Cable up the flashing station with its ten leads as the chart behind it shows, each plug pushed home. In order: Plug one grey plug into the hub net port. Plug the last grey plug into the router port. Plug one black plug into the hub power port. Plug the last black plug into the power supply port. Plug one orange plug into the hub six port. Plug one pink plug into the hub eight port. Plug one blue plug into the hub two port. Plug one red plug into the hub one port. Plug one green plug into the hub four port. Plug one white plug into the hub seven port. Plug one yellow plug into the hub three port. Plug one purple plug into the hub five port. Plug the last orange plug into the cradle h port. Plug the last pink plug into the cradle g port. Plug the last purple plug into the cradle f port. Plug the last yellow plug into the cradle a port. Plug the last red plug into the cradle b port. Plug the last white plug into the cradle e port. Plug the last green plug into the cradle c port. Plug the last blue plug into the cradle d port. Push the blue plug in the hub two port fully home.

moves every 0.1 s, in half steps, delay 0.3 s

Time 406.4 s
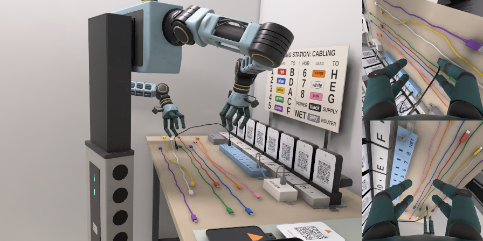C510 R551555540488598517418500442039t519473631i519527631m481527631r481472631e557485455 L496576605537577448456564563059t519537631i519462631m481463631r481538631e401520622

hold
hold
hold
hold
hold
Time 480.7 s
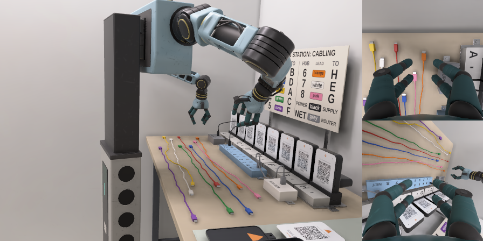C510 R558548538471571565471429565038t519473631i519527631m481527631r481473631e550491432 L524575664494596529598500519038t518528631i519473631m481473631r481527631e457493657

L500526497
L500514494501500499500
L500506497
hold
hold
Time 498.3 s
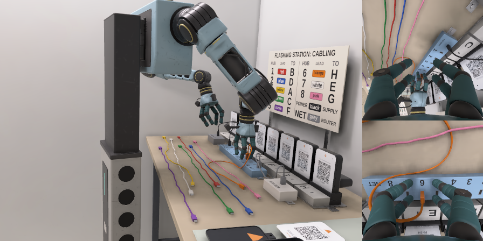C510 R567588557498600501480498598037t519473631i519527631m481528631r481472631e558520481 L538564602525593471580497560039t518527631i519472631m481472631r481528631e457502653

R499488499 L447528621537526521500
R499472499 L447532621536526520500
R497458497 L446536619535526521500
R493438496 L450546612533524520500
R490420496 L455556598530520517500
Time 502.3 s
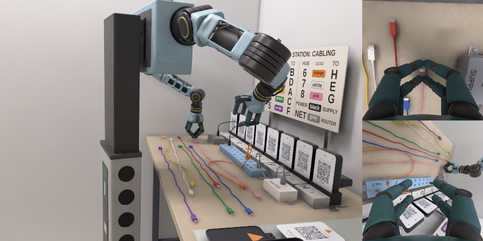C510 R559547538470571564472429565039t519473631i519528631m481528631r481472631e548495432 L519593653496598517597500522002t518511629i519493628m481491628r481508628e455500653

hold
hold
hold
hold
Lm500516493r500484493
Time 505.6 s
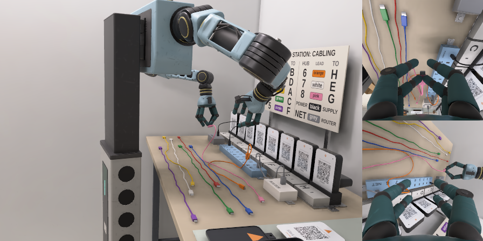C510 R559548538470571564472429565044t519470631i519530631m481530631r481470631e548495433 L534567605510597476595498532015t518516631i519485631m481492628r481508628e460503652

R461514565 L534492387467492488500
R474516557 L524494413474494490500
R486518539 L514496447
R492514526
L501498490
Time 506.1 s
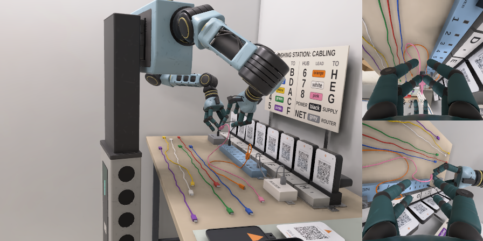C510 R553549548471571564471429565044t519470631i519530631m481530631r481470631e550503439 L542565578520586453592499539015t518516631i519485631m481492628r481508628e467514645

hold
R499500501 L499500499499500499500
hold
hold
hold
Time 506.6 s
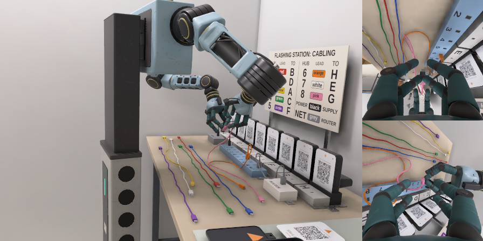C510 R551552553471571564471430565044t519470631i519530631m481530631r481470631e550508443 L544565571523582448592500540015t518516631i519485631m481492628r481508628e468516642

R493506504503500500500t500506500i500495500m500495500r500505500
R490514510506500500500
R484526520508500500500t500506500i500495500m500495500r500505500
R480534528510500501500t500506500i500495500m500495500r500505500
R477538528511502500500t500506500i500495500m500495500r500505500
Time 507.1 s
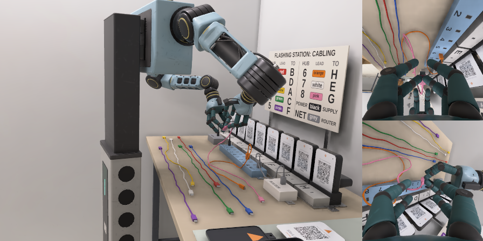C510 R551552554471570565471429564039t519473632i519528631m481528631r481472631e550508443 L544565571524582448592499540015t518516631i519485631m481492628r481508628e468516642

R474534525510502501500t500506500i500495500m500495500r500505500
R474528516t500506500i500495500m500495500r500505500
R473518511t500506500i500495500m500495500r500505500
R477512504501500499500t500506500i500495500m500495500r500505500
R482506502t500506500i500495500m500495500r500505500
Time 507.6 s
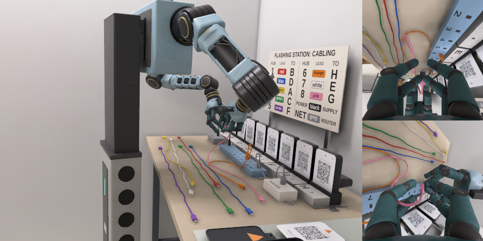C510 R547559559471566569472425560023t519482631i519521631m481521631r481479631e548513446 L544565571524582448592499540015t518516631i519485631m481492628r481508628e468516642

Rt500506500i500495500m500495500r500505500
Rt500506500i500495500m500495500r500505500
Rt500506500i500495500m500495500r500505500
R499500499t500506500i500495500m500495500r500505500
Rt500506499i500495500m500495500r500499500
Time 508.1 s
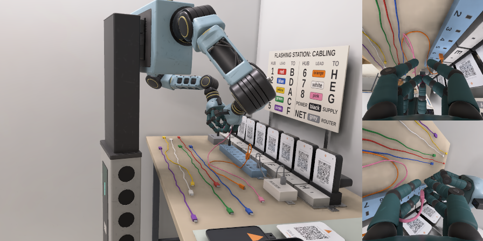C510 R544561560471565570472424559007t519491632i519514631m481514631r481486631e546515447 L544565571524582448592499540015t518516631i519485631m481492628r481508628e468516642

Ri500495500m500500499r500499500
Ri500494499m500500499
Ri500493499
Ri500492499
Rm500501500
Ri500495498m500499500r500503499
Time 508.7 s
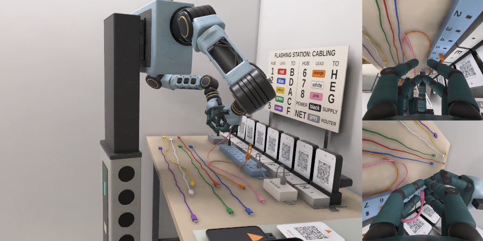C510 R544561560471565570472424559000t519497632i519509632m481511631r481487632e546515447 L544565571524582448592499540015t518516631i519485631m481492628r481508628e468516642

Rt500510495i500484492m500488495r500514494
Rt500520488i500471481m500474486r500527485
Rt500528480i500460468m500464474r500537473
Rt500529479i500459465m500463471r500538471
Rt500528480i500459466m500463472
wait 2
Lm500508496r500492496
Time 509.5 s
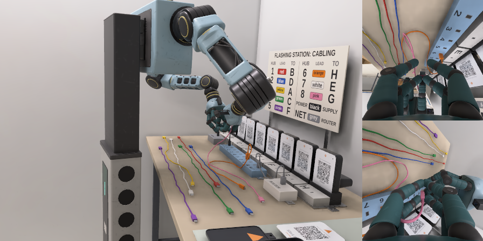C510 R544561560471565570472424559000t519498631i519507632m481509630r481490630e546515447 L544565571524582447592499540015t518516631i519485631m481492628r481508628e468516642

Lm500499500r500499500
Lt500502500i500498500m500498500r500502500
Lt500505500i500495500m500496500r500505500
Lt500511500i500489500m500487501r500514501
Lt500510500i500490500m500485502r500516502
Lm500486502r500513502
Li500496500m500491502r500508502
Lr500505501
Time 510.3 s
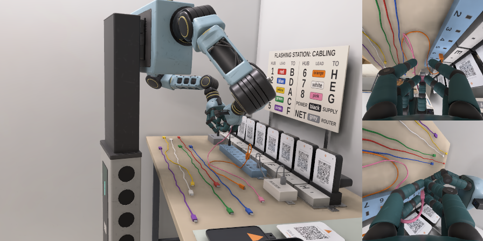C510 R544561560471565570472424559000t519498631i519507632m481509630r481490630e546515447 L544565571524582448592499540024t518521631i519480631m481488628r481513628e468516642

Lm500497501r500503501
L496496502
L493492507
L491486516
L487480526
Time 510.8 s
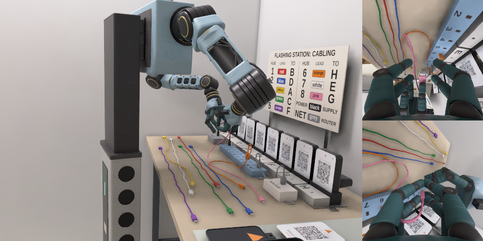C510 R544561560471565570472424559000t519498631i519507632m481509630r481490630e546515447 L544565571524582448592499540038t518527631i519473631m481474631r481527631e468516642

R500500497497500500500 L485480530500498500500
R504500493491502497500 L488486527501494501500
R509500484483504495500 L496502513503486503500
R516498477470506491500 L508524491506476505500
R525500471461510489500 L520542472507466507500
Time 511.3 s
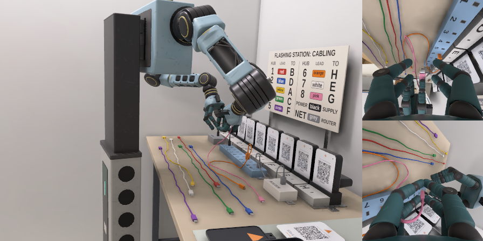C510 R544561560471566570472425559000t519498631i519507632m481509630r481490630e546515447 L543562575524582448591499541038t518527631i519473631m481473631r481527631e465514645

R529500467457512487500 L528554461510460507500
R531500466456512486500 L528552461509462505500
R530500465456512486500 L524544465507468504500
R530500465454510485500t500525482i500462469m500466475r500535475 L515530475506478503500
R529502467454510485500t500519487i500469478m500473483r500528483
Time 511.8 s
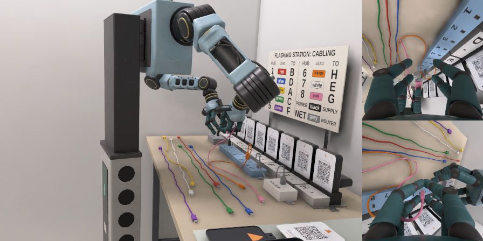C510 R548562554479581555472441576000t519498631i519507632m481509630r481490630e549514448 L546568573530585456582501557038t518528631i519473631m481473631r481527631e466517642

R529502467453510486500t500513492i500478486m500481490r500520490
R529502467453512486500t500506496i500488492m500490495r500511495
R529502467454512487500t500501499i500496497m500498499r500504499
R530506468456512486500t500502499i500495497m500497499
R529526472461508489500t500513493i500479489m500482491r500519491
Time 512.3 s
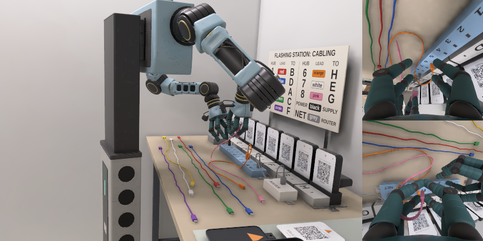C510 R555563547491595528473470592000t519497630i519507632m481509630r481490631e554514454 L549573569533587463574500567038t518528631i519473631m481473631r481527631e469523635

R526552484470506491500t500523486i500466476m500468480r500533479 L499500499
R524574492t500527481i500460468m500462472r500539471
R524584498r500538471
R524576501t500526482i500460468
R521558501499500499500
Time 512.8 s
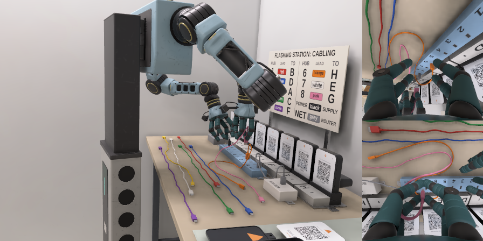C510 R561568541499600503479497598000t519498630i519507631m481509630r481491631e557515463 L549573569533587463574500567038t518528631i519473631m481473631r481527631e469523635

R516538501
R510522501t500526482i500459467
R506512500
R503506500
hold
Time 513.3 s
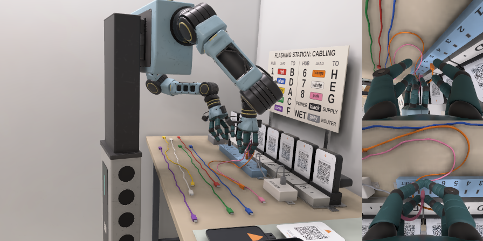C510 R566581541499600500479500598000t519498629i519507631m481509630r481491631e556518466 L549573569533587463574500567038t518528631i519473631m481473631r481527631e469523635

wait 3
R499500499
R501502499
R504502496
R508504494499500499500
R510504493
